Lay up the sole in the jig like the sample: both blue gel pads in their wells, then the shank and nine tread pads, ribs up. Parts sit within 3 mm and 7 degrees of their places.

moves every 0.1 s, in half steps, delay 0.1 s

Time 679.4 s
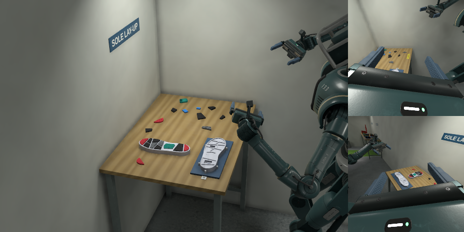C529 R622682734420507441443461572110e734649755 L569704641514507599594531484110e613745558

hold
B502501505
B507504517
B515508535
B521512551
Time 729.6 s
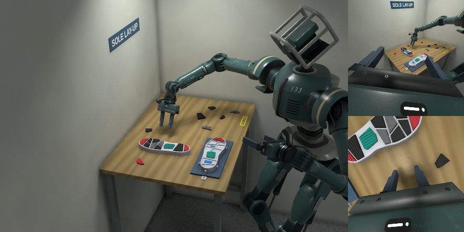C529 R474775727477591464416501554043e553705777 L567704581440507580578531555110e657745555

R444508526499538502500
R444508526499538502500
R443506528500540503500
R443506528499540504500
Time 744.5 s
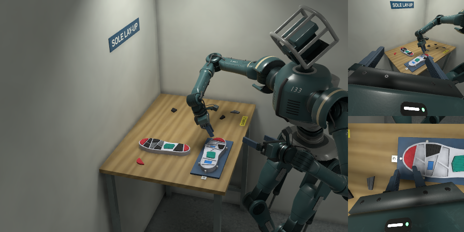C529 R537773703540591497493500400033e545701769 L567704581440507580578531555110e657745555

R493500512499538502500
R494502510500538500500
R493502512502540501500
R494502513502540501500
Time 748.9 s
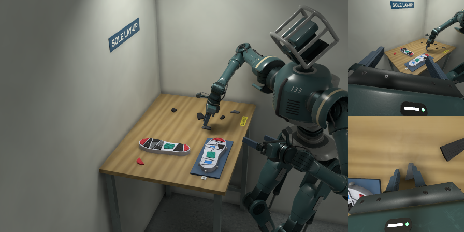C529 R529778740467595503511500599033e588698794 L567704581440507580578531555110e657745555

R506506515500530500500e497506497
R504506511500524500500e494506498
R504508508501518498500e494508498
Re496506499
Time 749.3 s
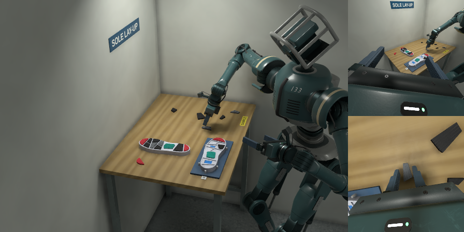C529 R530780743469595510531500595033e588699794 L567704581440507580578531555110e657745555

R499502502500502500500
R500500500
hold
R500502500
R498512499499500502500
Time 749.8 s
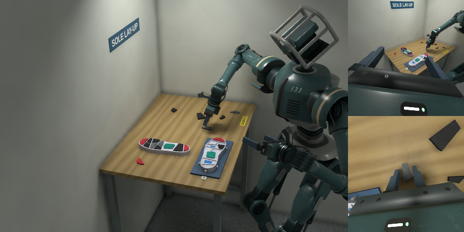C529 R530780743470595510533500594033e587700794 L567704581440507580578531555110e657745555

R498524496
R500528497499500502500
R498524499
hold
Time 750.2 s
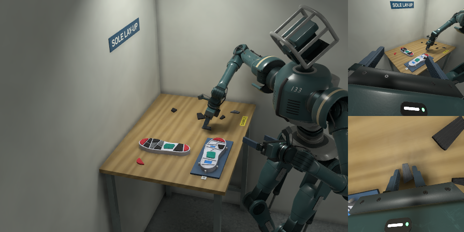C529 R530784742469594510533501594033e585699794 L567704581440507580578531555110e657745555

hold
R502500501
R502500501500500500485
hold
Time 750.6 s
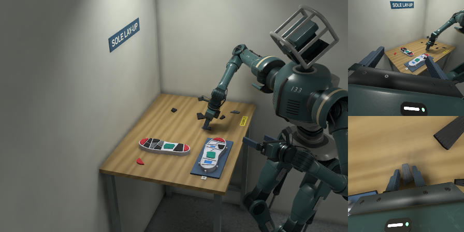C529 R530786742468594509533502594033e584699793 L567704581440507580578531555110e657745555

hold
hold
hold
hold
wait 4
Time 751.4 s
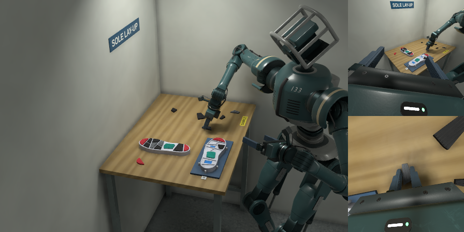C529 R530786742468594509533502594022e584699793 L567704581440507580578531555110e657745555

R498494499
R500484497
R501476498
R500472500
R500480500
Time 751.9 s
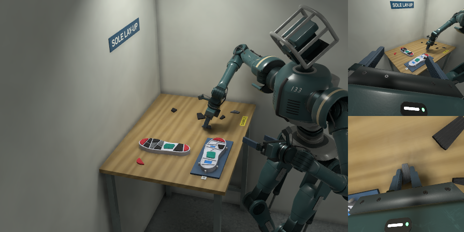C529 R530783742468594509533502594022e586699794 L567704581440507580578531555110e657745555

R500490500
hold
hold
hold
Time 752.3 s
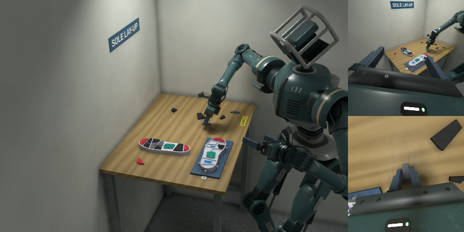C529 R530780742468594510533501594022e587699794 L567704581440507580578531555110e657745555

R491490482
R481480461
R472476437
R467478421
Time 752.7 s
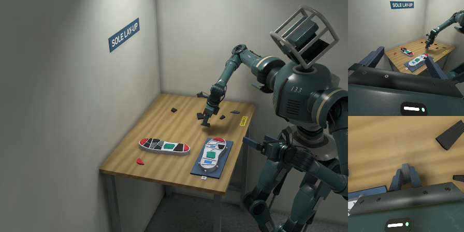C529 R528777737468594510533501594022e583699793 L567704581440507580578531555110e657745555

R473482407
R481484398501498498500
R494486396
R505488395
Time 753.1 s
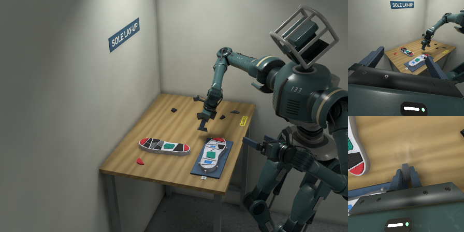C529 R523773717469595510532501595022e561699783 L567704582440507580578531555110e657745555

R518492398e407492412
R527494403500498500500
R530498418
R534502432
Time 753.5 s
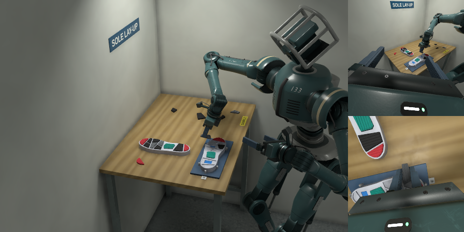C529 R528772696469595510532500595022e541698765 L567704581440507580578531555110e657745555

R528508451
R522510464
R513508482
hold
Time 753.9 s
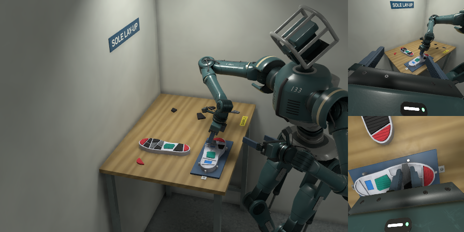C529 R534773686470595510532500595022e534700752 L567704581440507580578531555110e657745555

R500502500
hold
hold
R500508500499500502500
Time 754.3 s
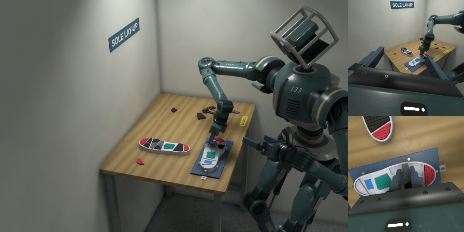C529 R534774686470595510531500595022e533700751 L567704581440507580578531555110e657745555

R501514498
R503518500
R501516498e497502497
R500512500e498500496
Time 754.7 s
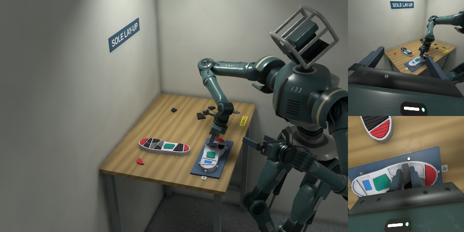C529 R534777686469595509532501595022e533702750 L567704581440507580578531555110e657745555

R500508500e498500499
hold
hold
hold
R498500499499500502510
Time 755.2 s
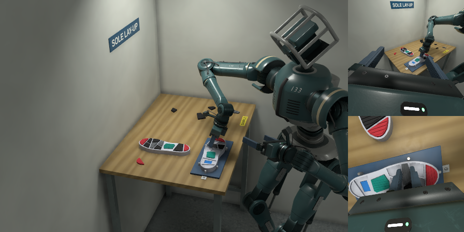C529 R534778686469595509532501595022e533702750 L567704581440507580578531555110e657745555

R500500500499500502505
hold
hold
hold
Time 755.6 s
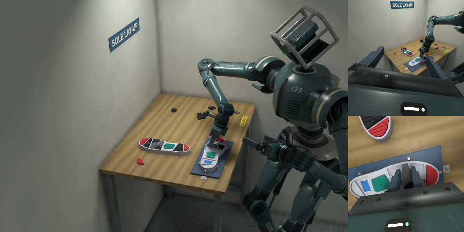C529 R534778686468594508531502595027e533702750 L567704581440507580578531555110e657745555

hold
R497490503501502498500
R494472513501504498500
R486466535500514500515
R476474566500524500500
R466484587501534498500
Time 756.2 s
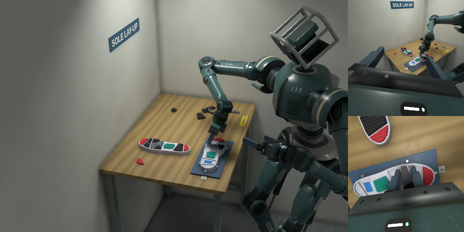C529 R533774689469595510536501593033e535700754 L567704581440507580578531555110e657745555

R463490597501538498500
R462494598500538500500
R462498598502538501500
R462498598502538501500
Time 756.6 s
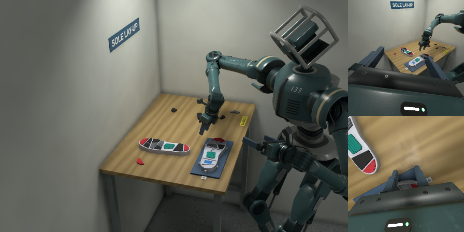C529 R525771708474595518558501581042e547699771 L567704581440507580578531555110e657745555

R465500598500538500500
R463502600500538500500
R462502598503538500500
R462502598503538500500
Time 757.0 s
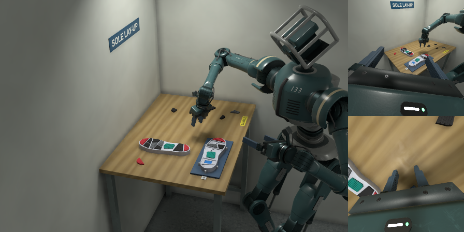C529 R516771729480595524579501562042e559699782 L567704581440507580578531555110e657745555

R463504597502538501500
R463504597500538500500
R463504597500538500500
R463506597502538501500
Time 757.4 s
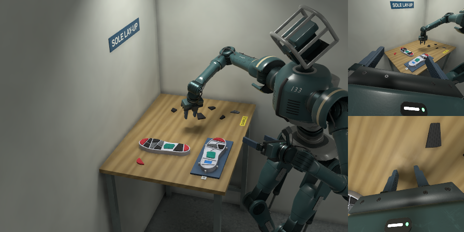C529 R508772750488595529593500538042e565699786 L567704581440507580578531555110e657745555

R464508595502538501500
R463508597500538500500
R462508596500538500500
R463510594502538501500
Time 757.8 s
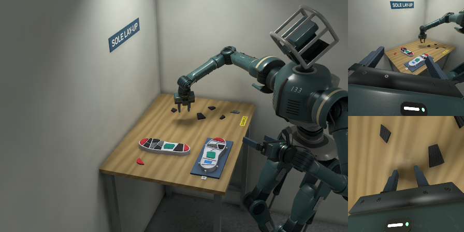C529 R500773770497595531599500510042e566699786 L567704581440507580578531555110e657745555

R464512593503538500500
R466512587503534500500e462500476
R468514575502530501500e458500472
R476514560502524501500e462502474
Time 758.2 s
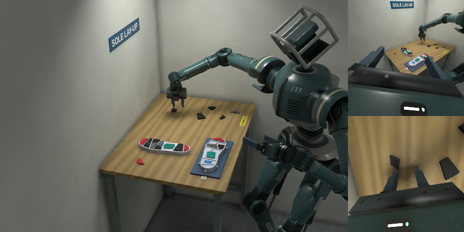C529 R492776790506595532599499483042e559699782 L567704581440507580578531555110e657745555

R481518544502518501500e468506473
R487514528502510501500
R495508512
hold
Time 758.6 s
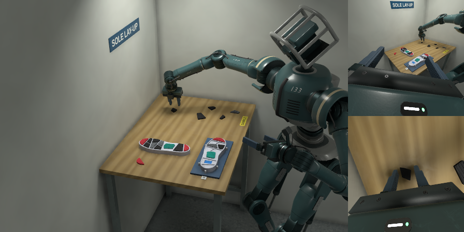C529 R488780800510595531595500469042e552700776 L567704581440507580578531555110e657745555

R500500500
hold
R499508502499500502500
R499520502
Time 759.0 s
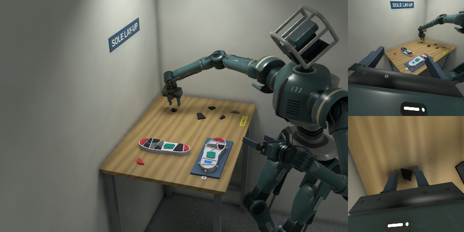C529 R487780800510595531595500469042e552700776 L567704581440507580578531555110e657745555

R497528500499502502500
R497530500
R500522500500500503500
hold
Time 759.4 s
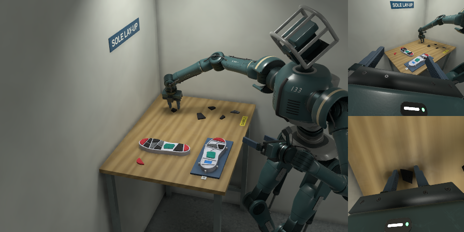C529 R487786800509595530595501469042e550702774 L567704581440507580578531555110e657745555

hold
hold
R498500499500500500485
hold
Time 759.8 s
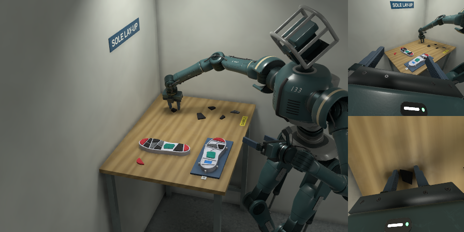C529 R487786800508595530595502469042e550702775 L567704581440507580578531555110e657745555

hold
hold
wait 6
R500494500
R500484500
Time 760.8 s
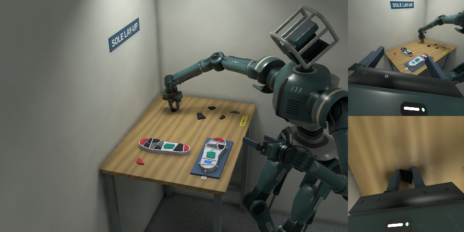C529 R487786800508595530595502469031e550702775 L567704581440507580578531555110e657745555

R500476500
R500474500
R500480500
R502490501
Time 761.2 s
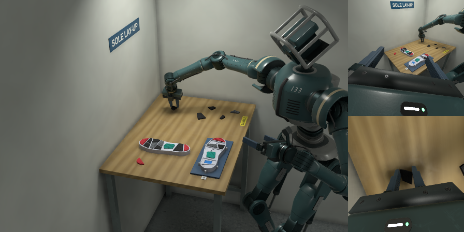C529 R487782800508595530595502469031e552701776 L567704581440507580578531555110e657745555

hold
hold
hold
R507494482500492500500
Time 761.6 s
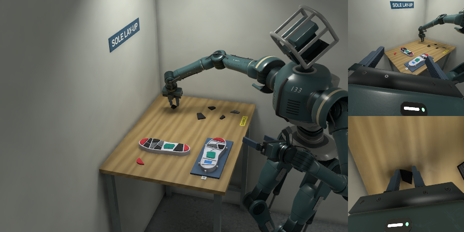C529 R487781800508595530595502469031e552701776 L567704581440507580578531555110e657745555

R514486465500484500500
R521484447500474500500
R528486435498468499500
R530490426498466499500
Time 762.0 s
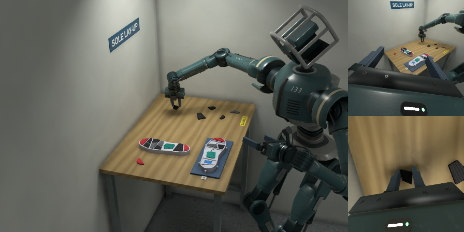C529 R490778792503595531598502483031e558699781 L567704581440507580578531555110e657745555

R534490422500464497500
R533492420500462497500
R533492420498462499500
R531494419498462499500
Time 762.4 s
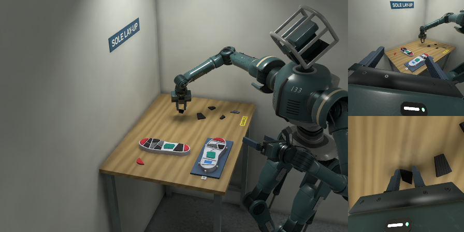C529 R498776776496595532600501510031e565699786 L567704581440507580578531555110e657745555

R533494420498462499500
R534494419498462499500
R534494419500462500500
R532494418501462498500
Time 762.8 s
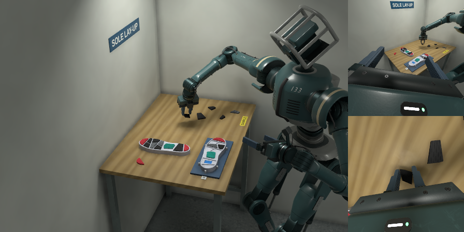C529 R505774759487595529593502536031e568699787 L567704581440507580578531555110e657745555

R532496418501462498500
R531496419498462499500
R533496420498464499500
R532496418498462499500
